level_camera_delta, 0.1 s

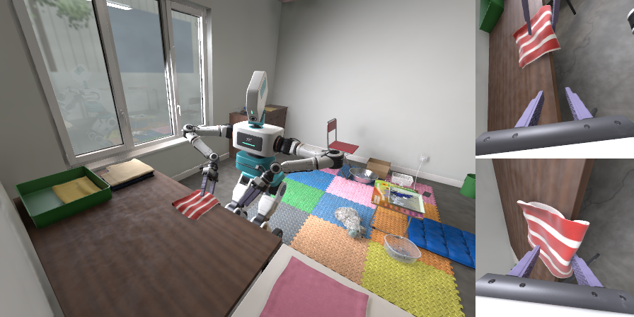R -165 705 987, -12 62 -77, 41 74 53, 75. L 57 665 880, -61 77 -19, 50 56 66, 55. Base. Camera 1478, 1 41 91, 100 -3 0

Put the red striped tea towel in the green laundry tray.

R504496506500500500489 L500500500
